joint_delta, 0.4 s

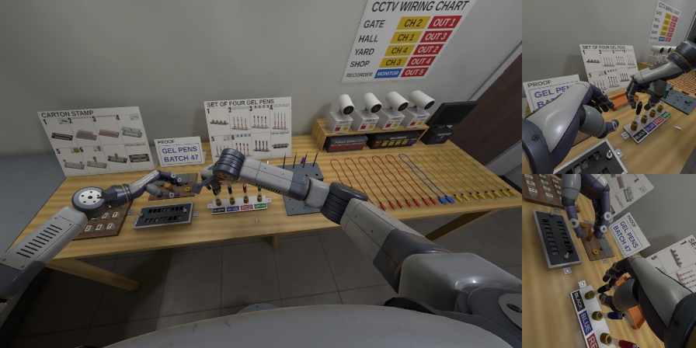R joints 54 8 -68 91 34 -69 32, 539 120 122, 1 3 -100, 76 65 3, 23, tips 15 28 124, 24 66 125, 6 66 125, -10 41 65, -22 39 59. L joints 15 60 -26 99 118 -35 -19, 532 241 154, 3 -73 -68, -92 25 -30, 24, tips 15 -27 124, 21 -66 126, 4 -66 126, -12 -67 122, -27 -69 109. Torso joints 725. Base. Head -7 49. Camera 128 -9 654, 66 -8 -75, -12 -99 0

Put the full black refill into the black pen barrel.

R526497519521523460502501t500500500i500500500m500500500r500500501l501500500 L500500500500500500500501t500500500i500500500m500500500r500500500l500500500 B500500500
